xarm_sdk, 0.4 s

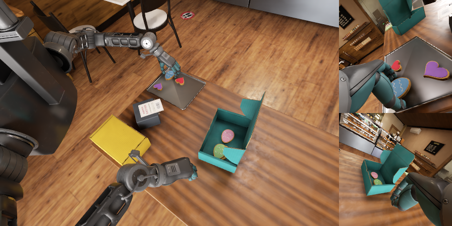R 519 -191 161, 20 9 -98, 93 30 22, 0, tips 14 42 123, 22 51 125, 4 50 125, -12 51 122. L 428 436 18, 2 0 -100, -89 46 -1, 65, tips 16 -6 124, 21 -86 125, 4 -86 125, -12 -86 122. Base. Camera 562 -403 839, -13 56 -82, 99 2 -14
right.set_servo_cartesian([519.5, -190.7, 160.7, 167.4, -1.3, 108.5])
right.set_gripper_position(0)
right.move_thumb(14.2, 42.0, 123.1)
right.move_index(21.7, 50.8, 125.3)
right.move_middle(4.4, 49.6, 124.7)
right.move_ring(-12.5, 51.2, 122.0)
left.set_servo_cartesian([428.4, 436.2, 18.2, -179.2, 0.5, -117.1])
left.set_gripper_position(577)
left.move_thumb(16.2, -6.1, 124.2)
left.move_index(20.8, -86.3, 125.3)
left.move_middle(4.1, -86.3, 125.3)
left.move_ring(-12.1, -86.0, 121.8)
base.move(0.0, 0.0, 0.0)

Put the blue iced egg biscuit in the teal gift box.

right.set_servo_cartesian([519.1, -191.2, 160.9, 167.4, -1.3, 108.4])
right.move_thumb(14.8, 43.2, 122.8)
right.move_index(21.6, 48.6, 124.6)
right.move_middle(4.5, 48.8, 124.3)
right.move_ring(-12.5, 51.1, 122.0)
left.set_servo_cartesian([426.7, 435.6, 14.0, -178.9, 0.4, -117.2])
left.set_gripper_position(392)
left.move_thumb(14.7, -12.6, 124.2)
left.move_index(20.7, -78.8, 125.3)
left.move_middle(4.1, -79.3, 125.3)
left.move_ring(-12.1, -78.7, 121.9)
base.move(0.1, 0.1, 0.0)
